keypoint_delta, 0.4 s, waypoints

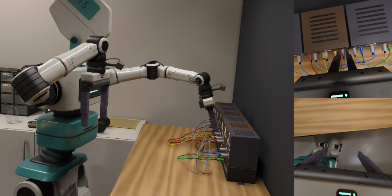R -167 308 1226, 0 100 0, -34 0 -94, 128. L 367 444 1700, 33 94 -3, -10 0 -99, 23. Base. Camera 552, 1 18 98, 100 -6 0

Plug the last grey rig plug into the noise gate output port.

R500500500 L457455504 B500500500
